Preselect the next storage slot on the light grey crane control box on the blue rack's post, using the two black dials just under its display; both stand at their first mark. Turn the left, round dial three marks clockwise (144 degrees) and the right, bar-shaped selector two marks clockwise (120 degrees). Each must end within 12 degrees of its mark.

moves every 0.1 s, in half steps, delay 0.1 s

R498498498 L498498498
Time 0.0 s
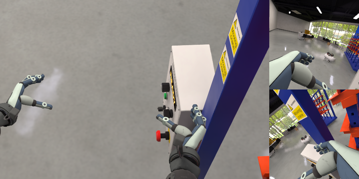C558 R529706365456521587588526539081t513490603i518589604m503590605r489590602e558706259 L439742403584541535534510407080t513510603i518411604m503411605r489410602e343719346

Lm500501500
Li498500500m500516499r500509501
Li496500500m500537488r500536496
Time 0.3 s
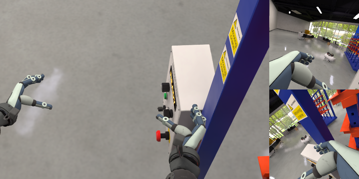C558 R529706365456521587588526539081t513490603i518589604m503590605r489590602e558705259 L439742403584541535534510407080t513510603i517411604m503414605r489412602e343719346

R501500496 Li496500500m501547468r502554473
Li497500500m502536463r502545457
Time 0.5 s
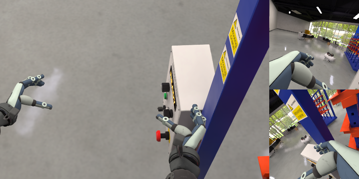C558 R529706365456521587588526539081t513490603i518589604m503590605r489590602e558706259 L439742403584541535534510407068t513510603i514411604m504447593r489446597e343719346

Lm501516472r502522462
R498498498 Lm501504488r501504480
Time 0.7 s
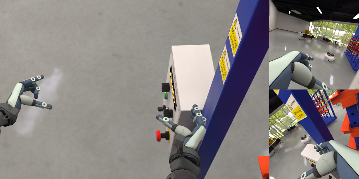C558 R529706365456521587588526539081t513490603i518589604m503590605r489590602e558706259 L439742403584541535534510407061t513510603i513411604m505462569r491467565e343719346

Lm500502494r500501493
L500500498m500501496r500499495
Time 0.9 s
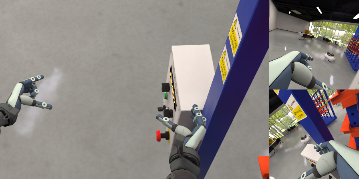C558 R529706365456521587588526539081t513490603i518589604m503590605r489590602e558706259 L439742403584541535534510407060t513511603i513411604m505463565r492467559e343719346

L512506502495500493500t500497501i500503501m500500497
L528514506488500486500t500493501i500507501
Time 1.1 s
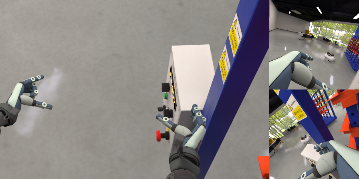C558 R529706365456521587588526539081t513490603i518589604m503590605r489590602e558706259 L440743403585539535534508406059t513510603i513412604m505464563r491467556e344719346

L545524514479500477500t500490501i500510501
L558532520472500470500t500489500i500510500
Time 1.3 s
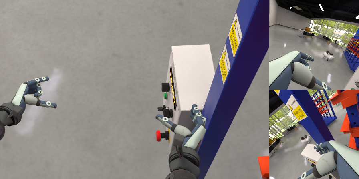C558 R529706365456521587588526539081t513490603i518589604m503590605r489590602e558706259 L445745405588535532535498406050t513504605i513418605m505463562r491466556e347718349

L570538523466500465500t500489500i500510500
L576540524461498463500t500495500i500506500
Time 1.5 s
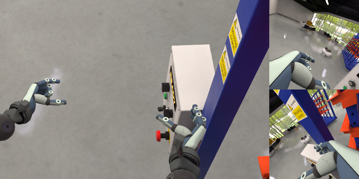C558 R529706365456521587588526539081t513490603i518589604m503590605r489590602e558706259 L453749407592527528533482407041t513497604i513424605m505463562r491466556e353717354

L579542525459498462500t500495500i500505500
L580544523458498464500t500494500i500505500
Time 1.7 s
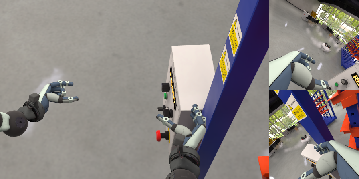C558 R529706365456521587588526539081t513490603i518589604m503590605r489590602e558705259 L462754411595517525530463412036t513495604i513428605m505463562r491466556e361717360

L580542523456496466500t500484499i500515499m500500498r500500498
L579542525456494468500t500499500i499500500m501500500r501500500
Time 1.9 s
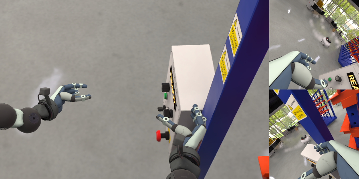C558 R529706365456521587588526539081t513490603i518589604m503590605r489590602e558706259 L471758413597509524525445420028t513489604i513433605m505463562r491466555e369719364

L580542523456494470500m500500501r500500501
L580542523454494470500m500500501r500500501
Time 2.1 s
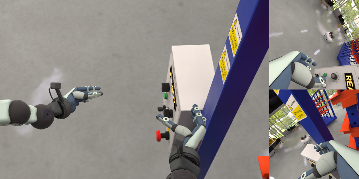C558 R529706365456521587588526539081t513490603i518589604m503590605r489590602e558706259 L480763416597501526519430432028t513489604i512432605m506463562r492466555e377722368

L580540523453492472500i500497500
L580540523451490473500
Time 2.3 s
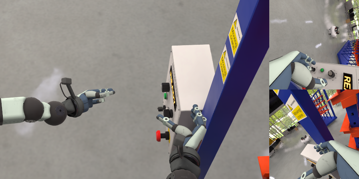C558 R529706365456521587588526539081t513490603i518589604m503590605r489590602e558706259 L489768419596495529512417446032t513492605i512430605m505463563r492466556e385726371

L582538521451490475500
L582536521451490477500
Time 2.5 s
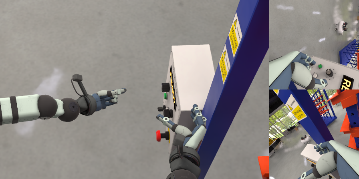C558 R529706365456521587588526539081t513490603i518589604m503590605r489590602e558706259 L499772422594492533505407463032t513492604i512429605m505463562r492466556e394731373

L576534520452490480500
L568530517456490482500
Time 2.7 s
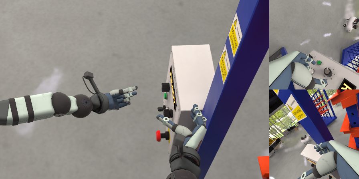C558 R530706365456521587588526539081t513490603i518589604m503590605r489590602e558706259 L508776425592491539498402482032t513492604i512429605m505463562r492466556e403735373

L555522513463490487500
L539514509473492490500
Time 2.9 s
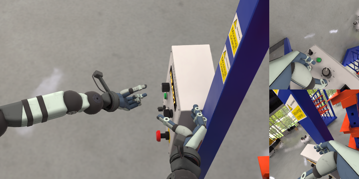C558 R530706365456521587588526539081t513490603i518589604m503590605r489590602e558706259 L514779427590492543493400496032t513492604i512429605m505463562r492466556e411739373

L522508505485496494500
hold
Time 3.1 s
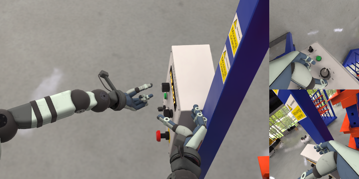C558 R530706365456521587588526539081t513490603i518589604m503590605r489590602e558706259 L517781428589493545491400503032t513492604i512429605m505463562r492466556e415741372

hold
hold
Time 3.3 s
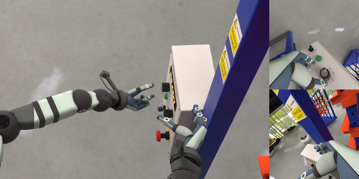C558 R530706365456521587588526539081t513490603i518589604m503590605r489590602e558705259 L517781428589493545490401503032t513492604i512429605m505463562r492466556e415741372

hold
L496496499500500500500
hold
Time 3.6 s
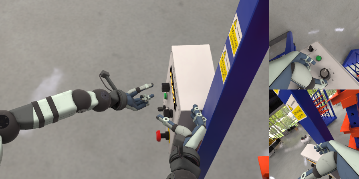C558 R530706365456521587588526539081t513490603i518589604m503590605r489590602e558706259 L517781428589493545490400503032t513492604i512429605m505463562r492466556e415741372

L494496497
hold
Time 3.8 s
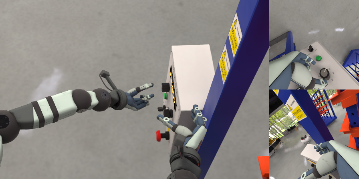C558 R530706365456521587588526539081t513490603i518589604m503590605r489590602e558706259 L517780428589493545491400503032t513492604i512429605m505463562r492466556e415741372

hold
hold
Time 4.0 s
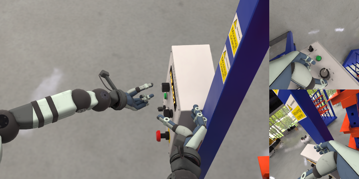C558 R530706365456521587588526539081t513490603i518589604m503590605r489590602e558706259 L517780428589493545491401503032t513492604i512429605m505463562r492466556e415741372

L509498505t500497500i500502500
L521498511t500494500i500505500
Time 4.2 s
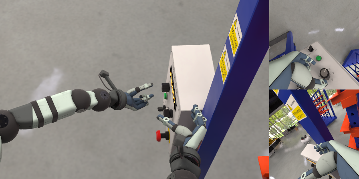C558 R530706365456521587588526539081t513490603i518589604m503590605r489590602e558706259 L517780428589493545490401503032t513492604i512429605m505463562r492466556e416741371

L529498512i500505500
L529498510t499495500i500505500
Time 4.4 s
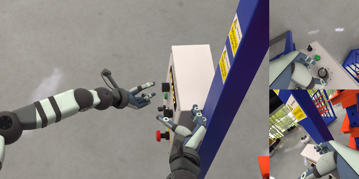C558 R530706365456521587588526539081t513490603i518589604m503590605r489590602e558706259 L520780430589493545491401503028t513488605i512432605m505463562r492466556e421741370

L528498504t499496500i500505500
L524498501t500496500i500505500
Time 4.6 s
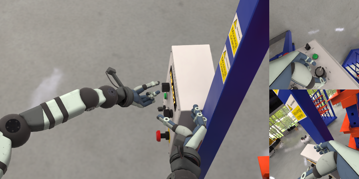C558 R530706365456521587588526539081t513490603i518589604m503590605r489590602e558706259 L524780431589493545491401503024t513486605i512435605m505463562r492466556e426742368

L518496500t500496500i500505500
L510496497t500496500i500505500
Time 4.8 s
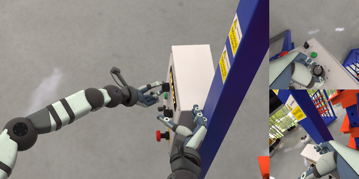C558 R530706365456521587588526539081t513490603i518589604m503590605r489590602e558705259 L527780431589493545491401503020t512484605i512438605m505463562r492466556e430743366

Lt500496500i501500500
Lt500496500i500499500
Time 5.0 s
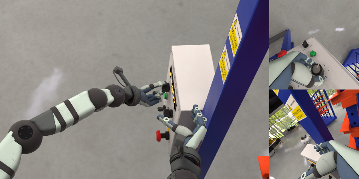C558 R530706365456521587588526539081t513490603i518589604m503590605r489590602e558705259 L528780431589493545491400503017t512481605i512438606m505463562r492466556e431743366

L496496497t500495500
L496498497502500500500t500495500
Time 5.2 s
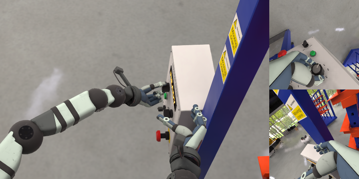C558 R530706365456521587588526539081t513490603i518589604m503590605r489590602e558705259 L528780431589493545491401503016t513480605i513437606m505463562r492466556e431743366

L496500497514506502500t500496499i500506499
L496502499526512501500t501490497i501514497m500500498r500500498
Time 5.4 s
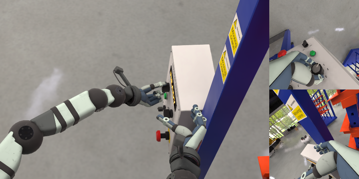C558 R530706365456521587588526539081t513490603i518589604m503590605r489590602e558705259 L528780431589492545491400501015t513478605i513436606m505463562r492466556e430743366

L496502501540516503500t502483494i503521494m500500497
L494502501552518507500t501481494i503520495r500500497
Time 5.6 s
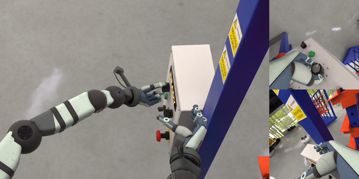C558 R530706365456521587588526539081t513490603i518589604m503590605r489590602e558706259 L528780431592488539492401490014t513478605i512439605m505463561r492466555e429744367

L494500501559520510500t501480494m500500497
L494500503563520514500r500500498
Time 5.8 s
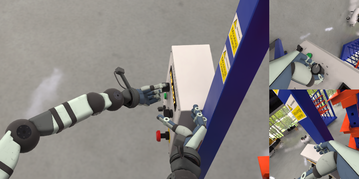C558 R530706365456521587588526539081t513490603i518589604m503590605r489590602e558705259 L528780431595485529494405470014t513478604i513440605m505463560r492466553e427745367

L494498503562518516500m500500497r500500498
L496498503562516516500r500500498
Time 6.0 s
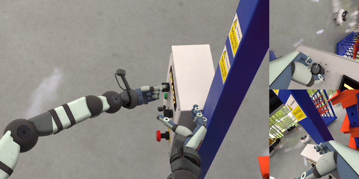C558 R530706365456521587588526539081t513490603i518589604m503590605r489590602e558705259 L528780431597485518496415448014t513478604i513440605m505463558r492466552e427745367

L496496503562514516500
L494496501564512519500m500500498r500500498
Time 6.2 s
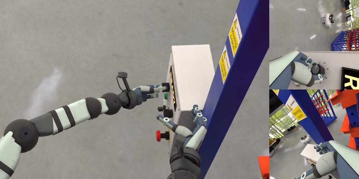C558 R530706365456521587588526539081t513490603i518589604m503590605r489590602e558705259 L528780431599489509498429429014t513478604i513440605m505463557r492466551e428745367

L494496501564510520500
L496494501564508520500
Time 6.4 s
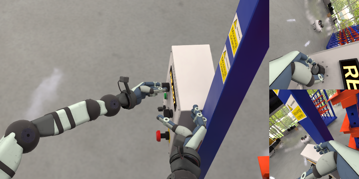C558 R530706365456521587588526539081t513490603i518589604m503590605r489590602e558705259 L528780431600495502499448414014t513478604i513440605m505463556r492466550e429745367

L494494501564506520500m500500498r500499498
L494494501564504520500
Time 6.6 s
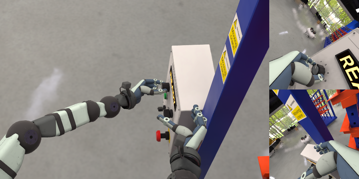C558 R530706365456521587588526539081t513490603i518589604m503590605r489590602e558705259 L528780431600503499500470404014t513478605i513440605m505463555r492466549e430746366

L496494499564500522500
L494494499562498522500
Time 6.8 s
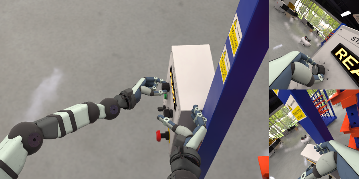C558 R530706365456521587588526539081t513490603i518589604m503590605r489590602e558705259 L528780431599512500501494400014t513479605i513440605m505463554r492465548e432746365

L494494499561498524500m500499499r500499499
L496494497563496524500
